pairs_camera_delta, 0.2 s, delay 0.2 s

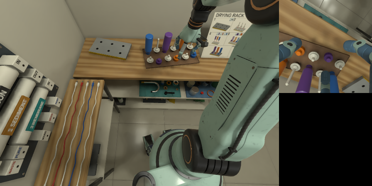R 239 -228 626, 0 44 90, -100 -2 1, 74, tips 0 -52 147, 36 21 147, -36 21 147. Base. Head -14 64. Camera 1507, 0 -44 -90

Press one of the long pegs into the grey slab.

position x=-25 y=+6 z=+30 rotation rx=+0.4 ry=+1.9 rz=+4.9 grip=-34 thumb thumb_x=+0 thumb_y=+18 thumb_z=+0 index index_x=-17 index_y=-9 index_z=+0 middle middle_x=+17 middle_y=-9 middle_z=+0
